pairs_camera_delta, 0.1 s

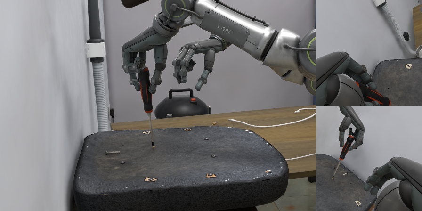R 97 -71 1563, -29 95 -15, -80 -32 -51, 44, tips 18 24 148, 28 86 149, 8 86 149, -12 48 79, -26 47 71. L -29 -51 1323, -5 97 26, 72 22 -66, 21, tips 18 -35 148, 28 -73 149, 7 -75 149, -12 -48 78, -26 -46 70. Camera 672, -4 -97 -23

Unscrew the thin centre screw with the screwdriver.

R: position x=+0 y=+0 z=+0 grip=+1 thumb thumb_x=+0 thumb_y=+0 thumb_z=+0 middle middle_x=+0 middle_y=+1 middle_z=-1 ring ring_x=+0 ring_y=+0 ring_z=-1 little little_x=+0 little_y=+0 little_z=+0 | L: position x=+0 y=+0 z=+0 grip=-16 thumb thumb_x=+1 thumb_y=-19 thumb_z=-6 index index_x=-1 index_y=+7 index_z=-3 middle middle_x=+0 middle_y=+10 middle_z=-4 ring ring_x=+0 ring_y=+0 ring_z=-4 little little_x=+1 little_y=-1 little_z=-2
